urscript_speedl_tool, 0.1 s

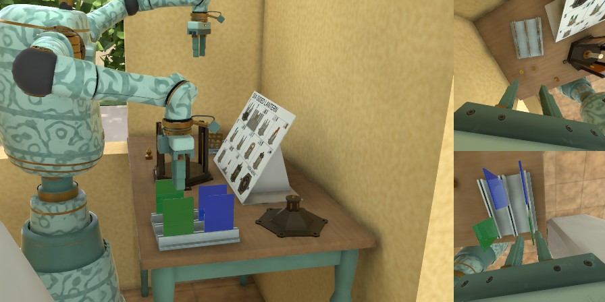R -103 394 1029, 1 100 0, 33 0 -94, 24. L -104 175 1856, 0 100 0, -40 -1 -91, 43. Base. Camera 1336, 1 29 96, 100 -2 0

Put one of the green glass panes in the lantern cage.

speedl(in_tool([-0.003, 0.015, 0.021, 0.02, 0.00, 0.21]), a=5) # right
rq_move(199) # right
speedl(in_tool([0.000, 0.000, 0.000, 0.00, 0.00, 0.00]), a=5) # left
rq_move(156) # left
set_base([0.000, 0.000, 0.00])
